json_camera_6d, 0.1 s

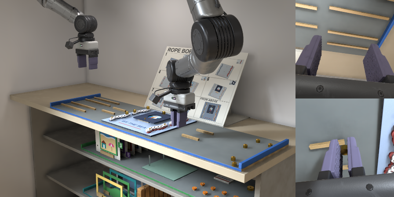R 104 79 1237, 0 98 22, -70 -16 70, 12. L -256 -141 1581, 1 97 23, -70 -16 69, 67. Base. Camera 415, 0 -97 -22
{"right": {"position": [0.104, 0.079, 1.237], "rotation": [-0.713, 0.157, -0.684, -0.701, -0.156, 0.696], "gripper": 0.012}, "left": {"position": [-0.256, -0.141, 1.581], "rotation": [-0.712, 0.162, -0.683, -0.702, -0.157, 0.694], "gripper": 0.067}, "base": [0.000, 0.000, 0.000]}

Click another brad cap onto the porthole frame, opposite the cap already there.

{"right": {"position": [0.066, 0.067, 1.290], "rotation": [-0.713, 0.158, -0.684, -0.702, -0.156, 0.695], "gripper": 0.000}, "left": {"position": [-0.256, -0.141, 1.582], "rotation": [-0.712, 0.162, -0.683, -0.702, -0.156, 0.694], "gripper": 0.067}, "base": [0.000, 0.000, 0.000]}
